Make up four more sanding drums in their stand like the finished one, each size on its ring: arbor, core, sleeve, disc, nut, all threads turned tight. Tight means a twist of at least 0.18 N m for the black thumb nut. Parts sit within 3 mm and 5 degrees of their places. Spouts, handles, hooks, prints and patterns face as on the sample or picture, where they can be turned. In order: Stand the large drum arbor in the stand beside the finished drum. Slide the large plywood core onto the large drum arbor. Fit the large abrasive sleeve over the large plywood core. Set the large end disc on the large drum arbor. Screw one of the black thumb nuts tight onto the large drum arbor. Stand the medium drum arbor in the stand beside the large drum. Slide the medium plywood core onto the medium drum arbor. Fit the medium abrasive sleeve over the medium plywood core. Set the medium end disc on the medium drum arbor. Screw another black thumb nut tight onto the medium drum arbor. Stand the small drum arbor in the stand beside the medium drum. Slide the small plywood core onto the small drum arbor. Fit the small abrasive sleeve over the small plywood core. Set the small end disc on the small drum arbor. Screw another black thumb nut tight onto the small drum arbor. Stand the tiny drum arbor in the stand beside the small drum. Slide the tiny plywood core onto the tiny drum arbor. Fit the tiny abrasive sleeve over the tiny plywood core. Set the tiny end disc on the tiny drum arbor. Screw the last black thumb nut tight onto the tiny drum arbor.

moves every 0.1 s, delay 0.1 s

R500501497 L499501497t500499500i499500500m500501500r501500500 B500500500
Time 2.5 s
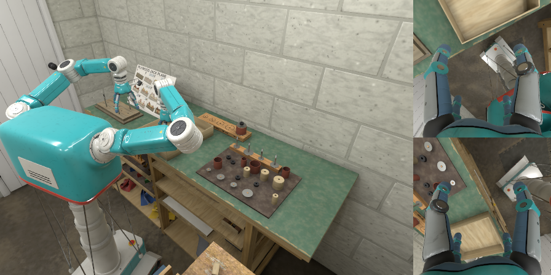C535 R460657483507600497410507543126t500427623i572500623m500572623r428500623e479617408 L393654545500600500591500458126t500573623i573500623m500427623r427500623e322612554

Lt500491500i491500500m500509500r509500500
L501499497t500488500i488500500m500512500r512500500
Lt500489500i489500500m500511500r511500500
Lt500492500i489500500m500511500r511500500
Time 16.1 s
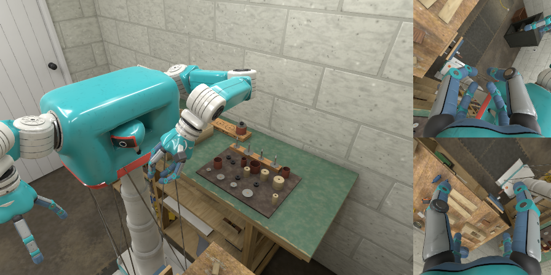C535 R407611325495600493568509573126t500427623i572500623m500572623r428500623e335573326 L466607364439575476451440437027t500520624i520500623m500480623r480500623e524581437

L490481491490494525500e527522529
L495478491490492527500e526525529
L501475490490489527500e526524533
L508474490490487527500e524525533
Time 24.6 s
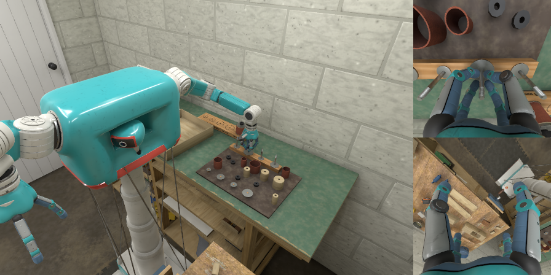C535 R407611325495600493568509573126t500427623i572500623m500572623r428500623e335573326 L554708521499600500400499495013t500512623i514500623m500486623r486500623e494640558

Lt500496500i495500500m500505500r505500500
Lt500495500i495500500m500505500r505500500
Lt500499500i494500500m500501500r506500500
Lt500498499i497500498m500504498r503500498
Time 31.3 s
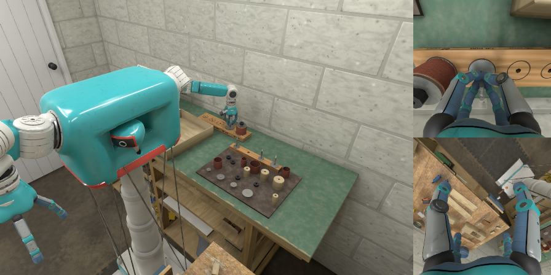C535 R407611325495600493568509573126t500427623i572500623m500572623r428500623e335573326 L533709586499600500400499495003t500507623i508500623m500491623r492500623e463636567

Lt500497498i496500498m500505497r504500498
L499499498t500499500i499500500m500501500r501500500
Lt500502500i501500500m500499500r499500500
L498497498t500503500i503500500m500497500r497500500
L498487498t500504499i504500499m500496499r496500499
L499476497t500508500i508500500m500492500r492500500
L502468490t500515500i515500500m500485500r485500500
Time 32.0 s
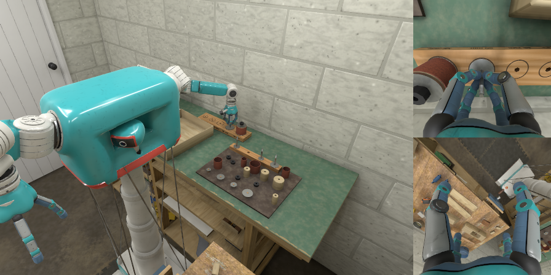C535 R407611325495600493568509573126t500427623i572500623m500572623r428500623e335573326 L533706586499600500400499495009t500511623i511500623m500488623r489500623e462635568

L505466482t500522500i522500500m500479500r478500500
L511474468t500522500i523500500m500478500r477500500
L515484455i516500500
L518491448i509500500r491500500
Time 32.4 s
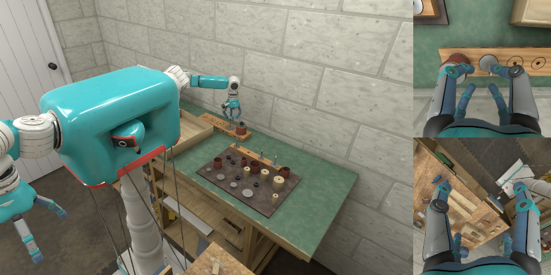C535 R407611325495600493568509573126t500427623i572500623m500572623r428500623e335573326 L537693578499600500400499495049t500532623i530500623m500470623r470500623e462630570

L519495447
L519498447
L519499447
L518500447
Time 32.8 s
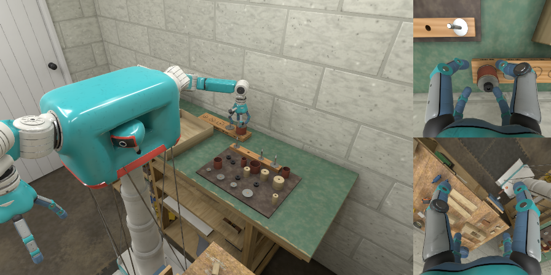C535 R407611325495600493568509573126t500427623i572500623m500572623r428500623e335573326 L544691559499600501400499495065t500539623i539500623m500461623r461500623e472633568

L518500448
L518500448
L518499448
L519499449
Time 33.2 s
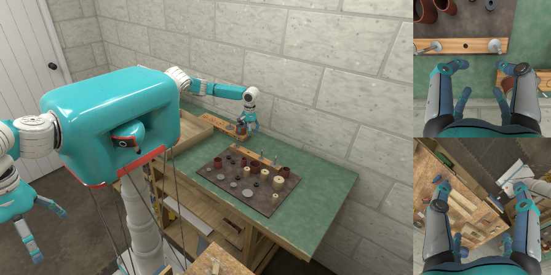C535 R407611325495600493568509573126t500427623i572500623m500572623r428500623e335573326 L554691533499600501400499495065t500539623i539500623m500461623r461500623e487638562

L519500449
L519500448
L518499448500499500500
L518499448
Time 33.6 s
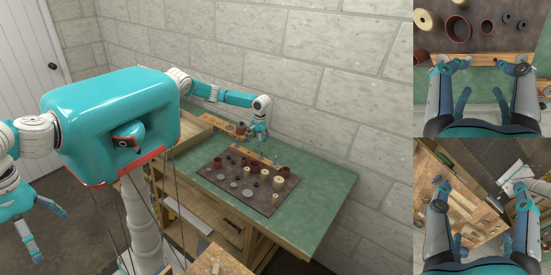C535 R407611325495600493568509573126t500427623i572500623m500572623r428500623e335573326 L563690511499600501400499495065t500539623i539500623m500461623r461500623e503642551

L519500447
L519501447499500499500
L519502448
L518505449
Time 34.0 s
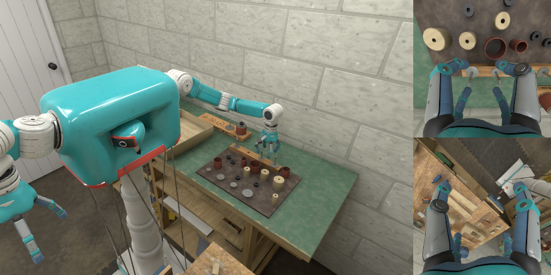C535 R407611325495600493568509573126t500427623i572500623m500572623r428500623e335573326 L572691488499600501400499494065t500539623i539500623m500461623r461500623e518646534

L517510451
L514517458
L511522467
L506521481
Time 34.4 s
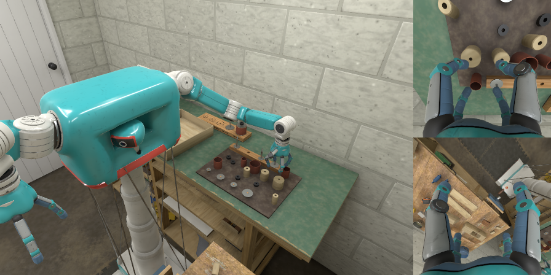C535 R407611325495600493568509573126t500427623i572500623m500572623r428500623e335573326 L580695468499600500400499495065t500539623i539500623m500461623r461500623e526649515

L501517493
L499511498
L498506499
L498503499
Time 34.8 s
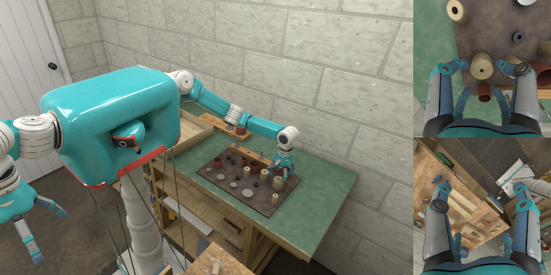C535 R407611325495600493568509573126t500427623i572500623m500572623r428500623e335573326 L582703463500600500400500495065t500539623i539500623m500461623r461500623e527651509

L498502500
hold
hold
hold
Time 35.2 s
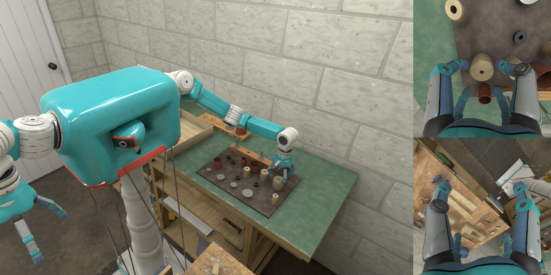C535 R407611325495600493568509573126t500427623i572500623m500572623r428500623e335573326 L582704462500600500400500495065t500539623i539500623m500461623r461500623e527651509

hold
hold
hold
L498499500
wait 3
L498508498
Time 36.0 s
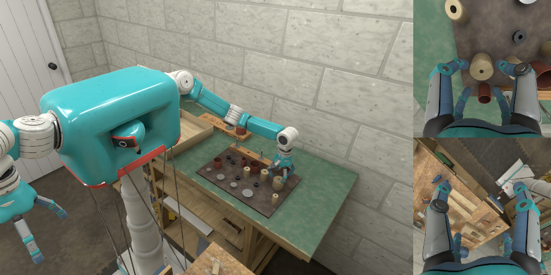C535 R407611325495600493568509573126t500427623i572500623m500572623r428500623e335573326 L582703463500600500400500495065t500539623i539500623m500461623r461500623e527651509

L497516497
L497516498
L498512499
L498508499
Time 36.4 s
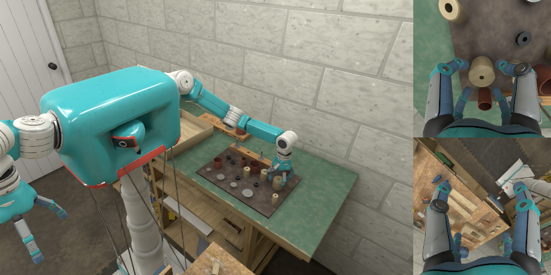C535 R407611325495600493568509573126t500427623i572500623m500572623r428500623e335573326 L581709462500600500400500495065t500539623i539500623m500461623r461500623e526652508

L498505499
L498503500
L499502499
hold
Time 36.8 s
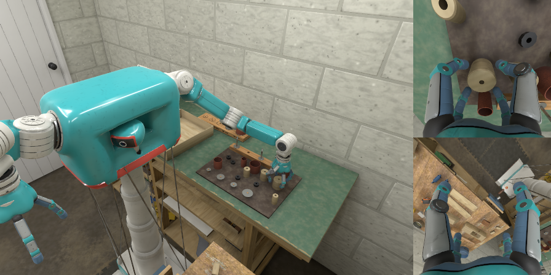C535 R407611325495600493568509573126t500427623i572500623m500572623r428500623e335573326 L581711462500600500400500495065t500539623i539500623m500461623r461500623e525653508

L498500499
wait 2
Lt500496500i496500500m500504500r504500500
Lt500495500i495500500m500505500r505500500
Lt500495500i495500500m500505500r505500500
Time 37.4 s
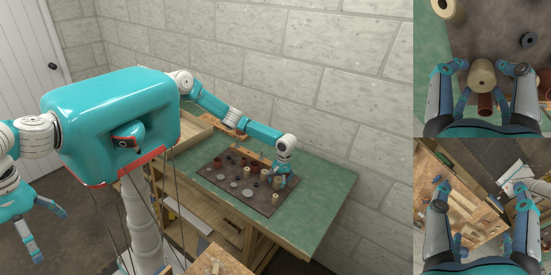C535 R407611325495600493568509573126t500427623i572500623m500572623r428500623e335573326 L581712462500600500400500495065t500539623i539500623m500461623r461500623e525653507

Lt500495500i495500500m500505500r505500500
Lt500495500i495500500m500505500r505500500
Lt500495500i495500500m500505500r505500500
Lt500495500i495500500m500505500r505500500
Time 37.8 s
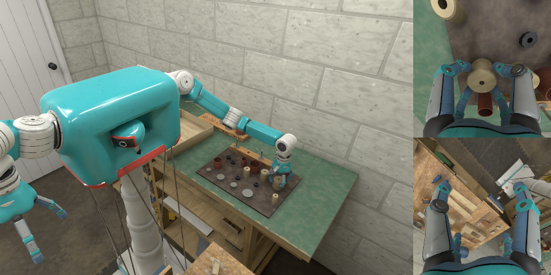C535 R407611325495600493568509573126t500427623i572500623m500572623r428500623e335573326 L581712462500600500400500495052t500532623i532500623m500467623r467500623e525653507

Lt500495500i495500500m500505500r505500500
Lt500499499i498500499m500502499r502500499
Lt500495498i492500497m500509497r508500497
Lt500490497i485500495m500515495r514500495
Lt500488496i483500494m500518494r517500494
L498498500m500517494
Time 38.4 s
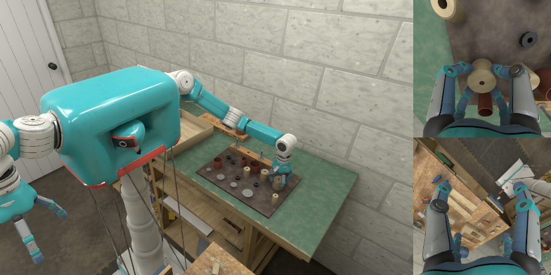C535 R407611325495600493568509573126t500427623i572500623m500572623r428500623e335573326 L581712462500600500400500495044t500529623i529500623m500471623r471500623e525653507

L497488500
L496475503
L492465511
L486460520
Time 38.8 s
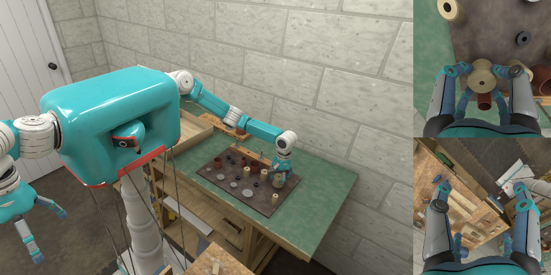C535 R407611325495600493568509573126t500427623i572500623m500572623r428500623e335573326 L581706463500600500400500495044t500528623i529500623m500471623r472500623e526652509

L480465530
L476474538
L475482543e484482552
L475488545e480479553
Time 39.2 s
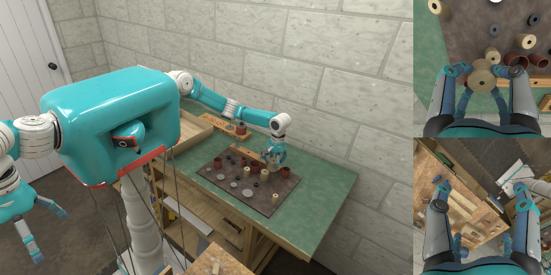C535 R407611325495600493568509573126t500427623i572500623m500572623r428500623e335573326 L574691476500600500400500495044t500528623i529500623m500471623r472500623e522649525

L475492545e474483547
L475494546500500501500
L476495547
L476496548
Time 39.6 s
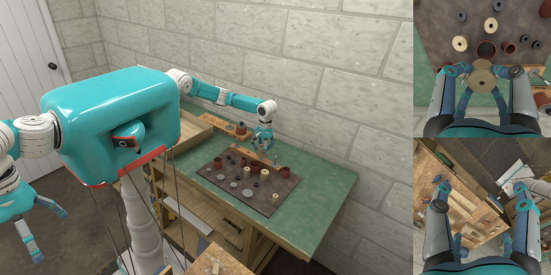C535 R407611325495600493568509573126t500427623i572500623m500572623r428500623e335573326 L565687494500600500400500495044t500528623i529500623m500471623r472500623e512641545

L477496548
L478496548
L479497547
L479497548
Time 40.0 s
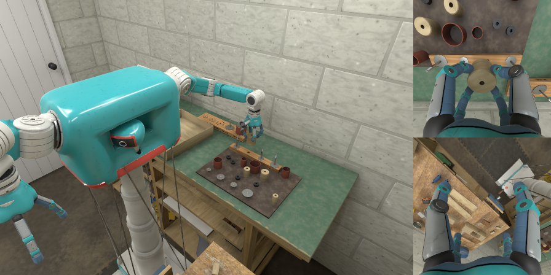C535 R407611325495600493568509573126t500427623i572500623m500572623r428500623e335573326 L554685519500600500400500494044t500528623i529500623m500471623r472500623e495635560

L480496549
L481496549
L482496550e471499507
L482496549e475501504
